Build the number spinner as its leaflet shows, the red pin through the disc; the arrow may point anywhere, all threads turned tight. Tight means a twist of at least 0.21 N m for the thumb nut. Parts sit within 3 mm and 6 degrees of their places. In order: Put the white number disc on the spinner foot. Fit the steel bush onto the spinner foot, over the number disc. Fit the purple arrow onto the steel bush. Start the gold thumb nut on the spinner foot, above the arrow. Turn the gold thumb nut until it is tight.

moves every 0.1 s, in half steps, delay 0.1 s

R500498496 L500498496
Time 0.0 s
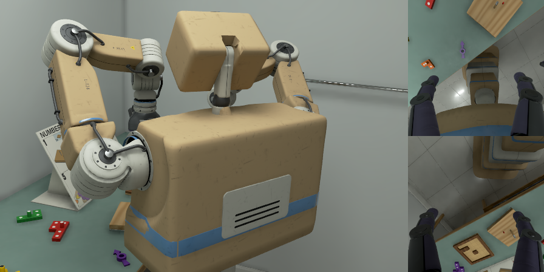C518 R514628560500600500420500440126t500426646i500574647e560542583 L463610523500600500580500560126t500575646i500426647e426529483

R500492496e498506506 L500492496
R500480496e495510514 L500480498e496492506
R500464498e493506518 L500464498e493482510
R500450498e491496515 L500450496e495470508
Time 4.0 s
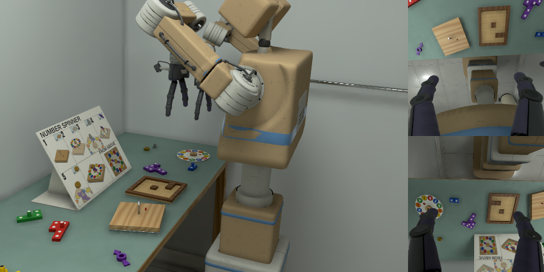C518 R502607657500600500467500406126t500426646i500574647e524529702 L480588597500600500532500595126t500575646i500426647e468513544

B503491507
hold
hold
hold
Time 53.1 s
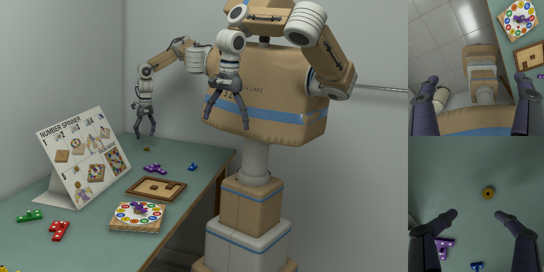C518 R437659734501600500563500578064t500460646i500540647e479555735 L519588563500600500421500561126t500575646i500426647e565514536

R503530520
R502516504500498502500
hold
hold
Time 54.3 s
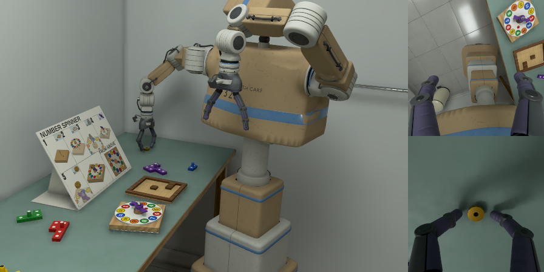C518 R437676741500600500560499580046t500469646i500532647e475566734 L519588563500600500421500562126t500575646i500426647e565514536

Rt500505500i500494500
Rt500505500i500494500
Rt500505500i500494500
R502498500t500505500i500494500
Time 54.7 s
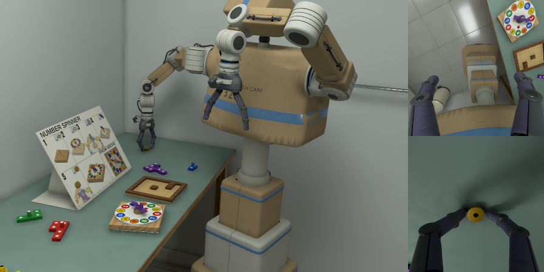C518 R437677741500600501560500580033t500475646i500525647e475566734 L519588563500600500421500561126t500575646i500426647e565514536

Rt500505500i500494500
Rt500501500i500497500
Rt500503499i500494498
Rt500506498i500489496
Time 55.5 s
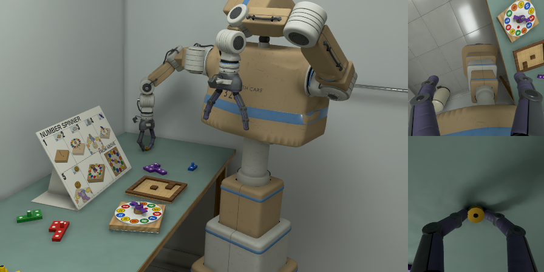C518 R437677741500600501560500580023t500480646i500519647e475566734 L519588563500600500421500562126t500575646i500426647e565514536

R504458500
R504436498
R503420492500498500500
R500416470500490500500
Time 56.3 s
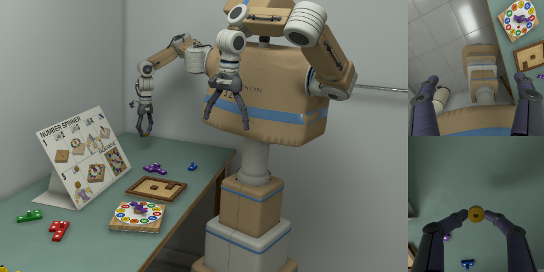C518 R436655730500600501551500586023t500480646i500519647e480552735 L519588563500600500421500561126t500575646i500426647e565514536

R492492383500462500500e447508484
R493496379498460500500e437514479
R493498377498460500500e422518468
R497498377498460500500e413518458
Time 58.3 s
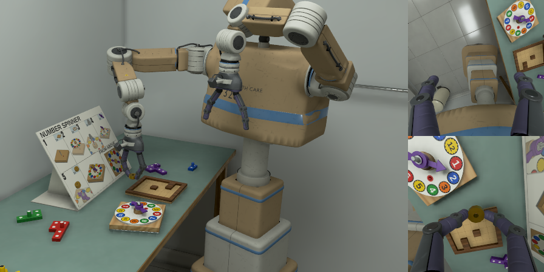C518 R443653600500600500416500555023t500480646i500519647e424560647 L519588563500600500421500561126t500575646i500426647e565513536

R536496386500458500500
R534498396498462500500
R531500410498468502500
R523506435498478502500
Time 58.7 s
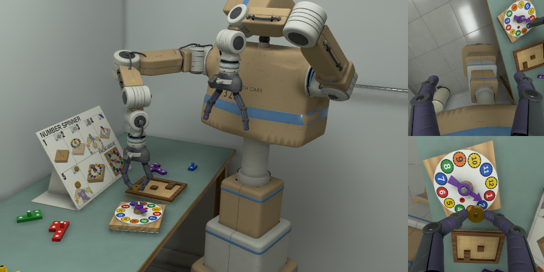C518 R450654577500600501404500529023t500480646i500519647e434560624 L519588563500600500421500561126t500575646i500426647e565513536

R513512463498486500500
R505508484
hold
R502498502
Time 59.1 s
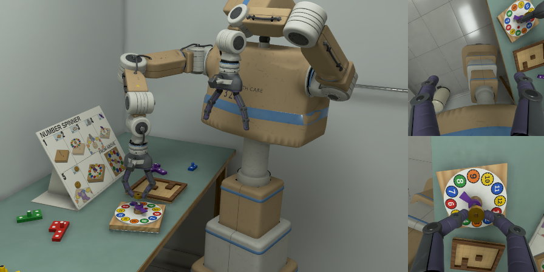C518 R452656570500600500402500520023t500480646i500519647e441561616 L519588563500600500421500562126t500575646i500426647e565513536

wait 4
R502496502
hold
hold
R504496502
R506498502
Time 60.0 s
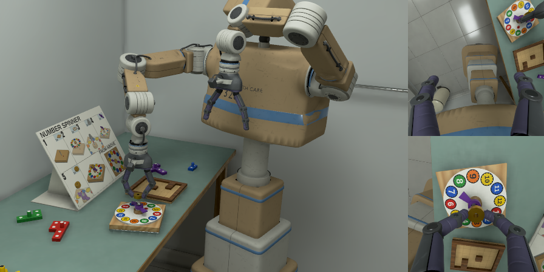C518 R452656570500600500402500520023t500480646i500519647e440562616 L519588563500600500421500561126t500575646i500426647e565513536

R508498503502500502500
R508502501
R504504500
R502506502
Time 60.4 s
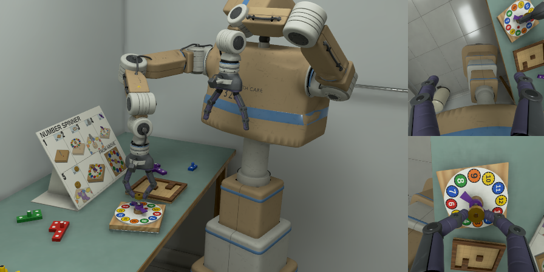C518 R453657570499600501402499520023t500480646i500519647e441562615 L519588563500600500421500561126t500575646i500426647e565513536

R502508502
R502508502
R502508502
R502508502
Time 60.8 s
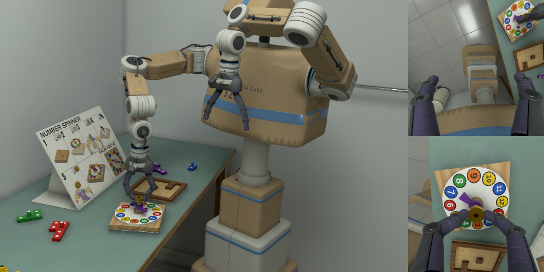C518 R453659570499600501402499520023t500480646i500519647e441563615 L519588563500600500421500562126t500575646i500426647e565513536

R504506502
R502502502
hold
hold
R502498502500546500500
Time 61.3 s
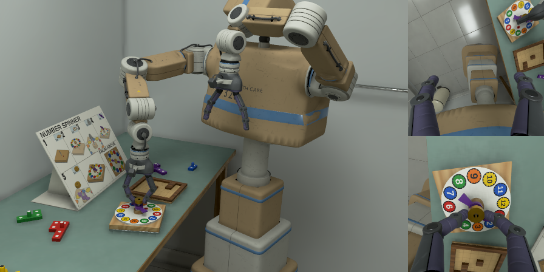C518 R453660570499600501402499520023t500480646i500520647e442564615 L519588563500600500421500561126t500575646i500426647e565513536

R502498502498590500500
R502498502498612502500
R502498502500612502500
R502498502500614500500e504508494
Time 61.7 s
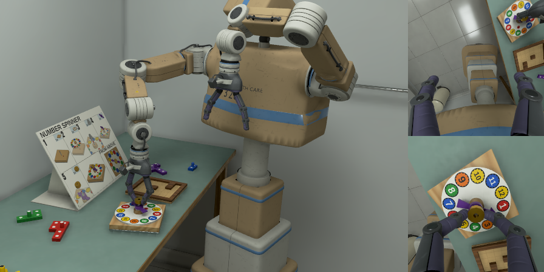C518 R453660570500600500425500566023t500480646i500520647e441567616 L519588563500600500421500562126t500575646i500426647e565513536

R504498502500610500500
R504498502500612502500e504500496
R502498502500616502500
R502498502500612500500e502498498
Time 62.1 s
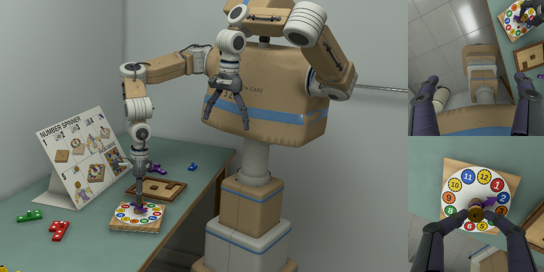C518 R453661570499600500497500600023t500480646i500519647e441569616 L519588563500600500421500561126t500575646i500426647e565513536

R502500502498614500500e502500494
R502498502500612502500
R504498502500612500500e504502494
R502500502500614500500e504500494
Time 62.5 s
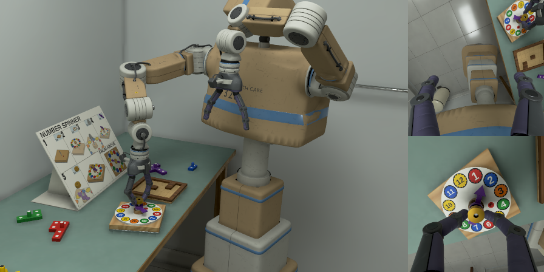C518 R453661570499600500571500571023t500480646i500520647e441569617 L519588563500600500421500562126t500575646i500426647e565513536

R502498502500612500500e502498498
R502498502500612502500e504498494
R502498502500612502500
R502498502498614502500e502506496
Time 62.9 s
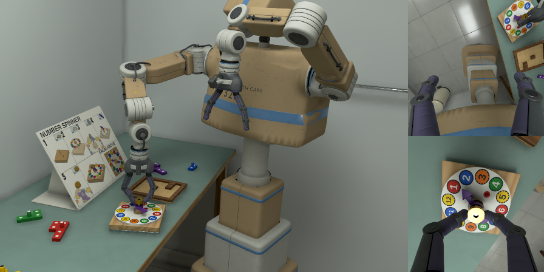C518 R453661570500600501600500497023t500480646i500520647e441568616 L519588563500600500421500562126t500575646i500426647e565513536

R502498502498612500500e500500500
R502498502498614500500e500496498
R502498502500614500500e504502494
R502498502500614500500e504502494
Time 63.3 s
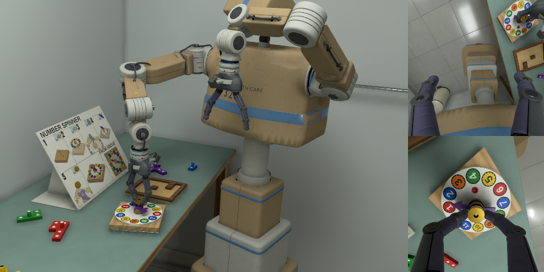C518 R453661570500600500573500432023t500480646i500520647e441569617 L519588563500600500421500562126t500575646i500426647e565513536

R502500502500616500500e504502494
R502498502500614502500e504502494
R502498502500610502500e504502494
R502498502498612500500
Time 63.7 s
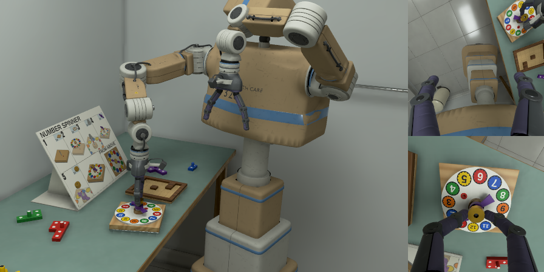C518 R453661570499600501489501401023t500480646i500520647e441569616 L519588563500600500421500562126t500575646i500426647e565513536

R502498502498606500500e500508502
R502500502500568500500
hold
R502498502
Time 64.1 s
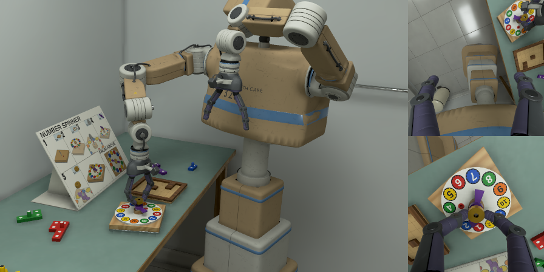C518 R453661570500600500429500430023t500480646i500520647e441570617 L519588563500600500421500562126t500575646i500426647e565513536

hold
Rt500507497i500490497
R502500502500490502500t500502499i500497499
R502500502500476500500t500499500i500501500
R502498502500442500500t500497500i500503500
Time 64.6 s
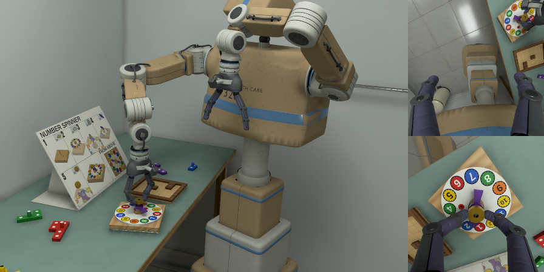C518 R453661570500600501428500431023t500480646i500520647e441570617 L519588563500600500421500562126t500575646i500426647e565513536

R502498500500408500500t500495500i500505500
R504496500500390500500t500494500i500506500
R502496500500390500500t500496500i500504500
R502496502500388500500e505476488
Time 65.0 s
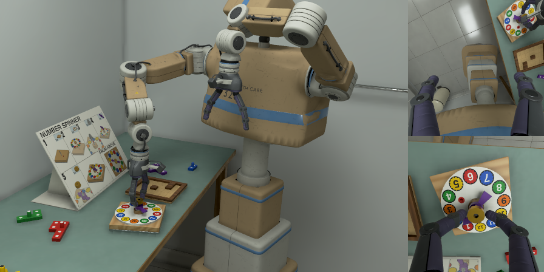C518 R453661570499600500479500402034t500475646i500525647e441568616 L519588563500600500421500561126t500575646i500426647e565513536

R502498502500388498500
R502496500502388498500
R504496500502390500500
R504496502500388500500e509476489
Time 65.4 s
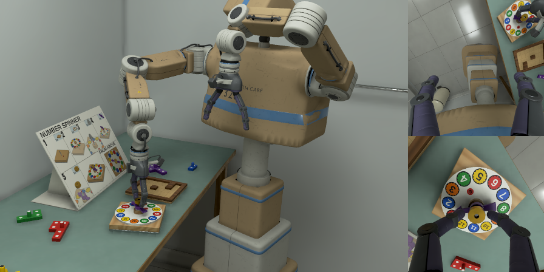C518 R453661570500600501556501417037t500473646i500527647e442563614 L519588563500600500421500562126t500575646i500426647e565513536

R502498502500388500500
R502496502500390500500
R502496502500390500500
R502496502500390500500e505492492
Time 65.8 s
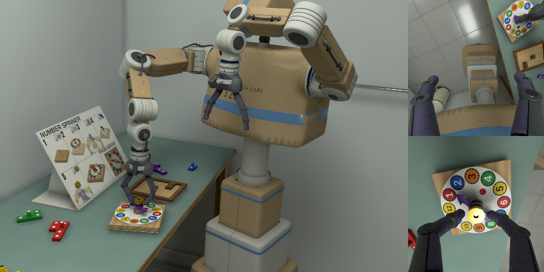C518 R453661570499600500599501484037t500473646i500527647e444558612 L519588563500600500421500562126t500575646i500426647e565513536

R502498502502390500500e504504494
R502498500502390500500e504508498
R502498500500388498500e500506496
R504496502500386498500
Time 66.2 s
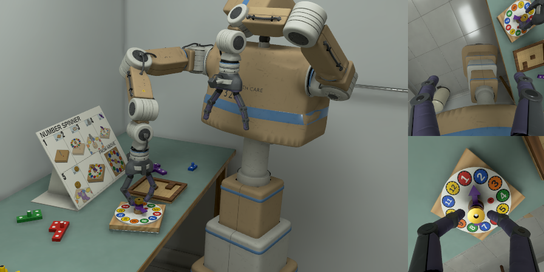C518 R453661570499600501580500560037t500473646i500527647e444557612 L519588563500600500421500562126t500575646i500426647e565513536

R502494502500386500500e502500498
R502498502500390500500e500508498
R500498502500390500500e500504496
R502498502500388500500e502502498
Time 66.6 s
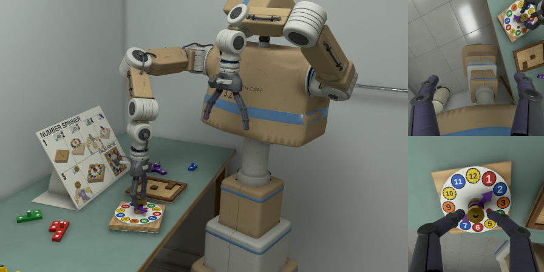C518 R453661570500600500512500599037t500473646i500527647e444557612 L519588563500600500421500561126t500575646i500426647e565513536

R504496500500390500500e502504498
R502496500500388500500e502504498
R502498502500388500500e502500494
R502498502500388500500e500504496
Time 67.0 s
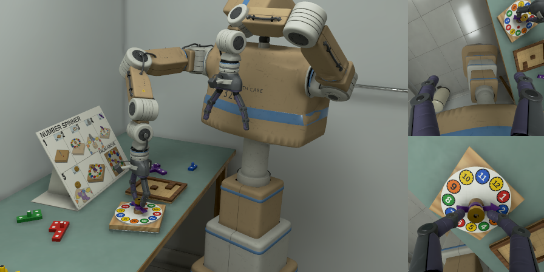C518 R453661570499600500436499577037t500473646i500527647e444557612 L519588563500600500421500562126t500575646i500426647e565513536

R502498502500388500500
R502496502500390500500
R502496500502394500500
R502496502502434500500
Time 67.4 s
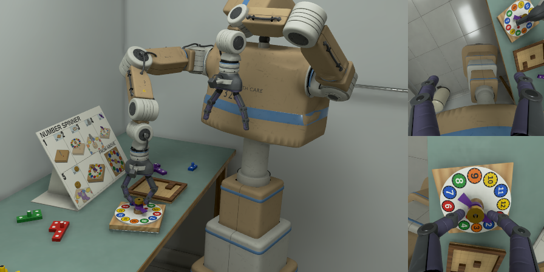C518 R453661570499600500400499506037t500473646i500527647e445555611 L519588563500600500421500562126t500575646i500426647e565513536

R502496500500476500500
hold
hold
Rt500505500i500495500
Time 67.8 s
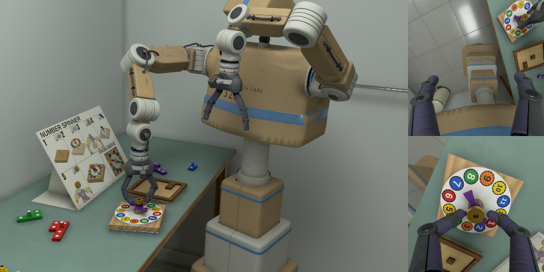C518 R453661570499600500403499477037t500473646i500527647e446553610 L519588563500600500421500562126t500575646i500426647e565513536

R502498502500502500500
Rt500505500i500495500
R502496502500502500500t500505500i500494500
R502496502500506500500t500505500i500494500
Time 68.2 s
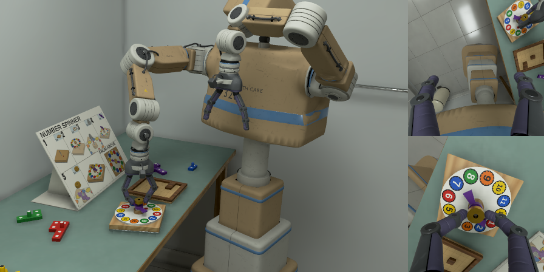C518 R453661570499600500403499477028t500478646i500522647e446554610 L519588563500600500421500562126t500575646i500426647e565513536

R502496502500518500500t500499500i500494500
R502498502500554500500t500503499i500495498
R502498500500592500500t500507497i500491496
R504498502500610502500t500511496i500487494
